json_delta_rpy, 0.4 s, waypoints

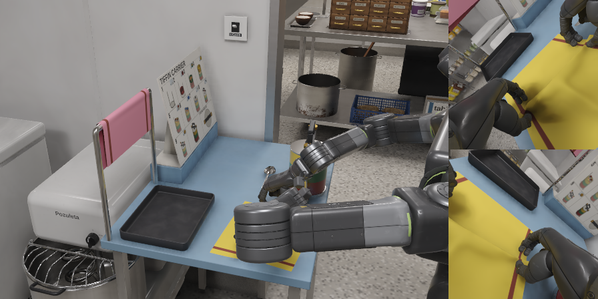R 485 -92 834, 1 -4 -100, 99 11 1, 18, tips 16 36 121, 23 70 124, 6 68 123, -10 40 63, -21 39 57. L 448 112 833, 1 -4 -100, -99 12 -1, 28, tips 16 -30 122, 23 -74 125, 6 -74 124, -9 -40 63, -21 -39 57. Base. Camera 15 1025 1642, 45 -77 -45, -87 -50 0

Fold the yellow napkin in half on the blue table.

{"right": {"position": {"x": -4.7, "y": -0.8, "z": -1.9}, "rotation": {"roll": -0.1, "pitch": -0.4, "yaw": 0.0}, "grip": 0.27, "thumb": {"thumb_x": -1.0, "thumb_y": -10.0, "thumb_z": 2.8}, "index": {"index_x": 0.9, "index_y": 0.1, "index_z": 1.1}, "middle": {"middle_x": 0.0, "middle_y": 1.8, "middle_z": 1.5}, "ring": {"ring_x": 0.1, "ring_y": 0.1, "ring_z": 1.6}, "little": {"little_x": 0.7, "little_y": 0.0, "little_z": 0.1}}, "left": {"position": {"x": -5.3, "y": 0.4, "z": -0.8}, "grip": 0.42, "thumb": {"thumb_x": -0.9, "thumb_y": 12.2, "thumb_z": 2.3}, "index": {"index_x": 0.8, "index_y": -0.7, "index_z": 0.6}, "middle": {"middle_x": 0.0, "middle_y": -0.3, "middle_z": 1.6}, "ring": {"ring_x": -0.5, "ring_y": -0.1, "ring_z": 2.6}, "little": {"little_x": -0.4, "little_y": 0.0, "little_z": 2.0}}}
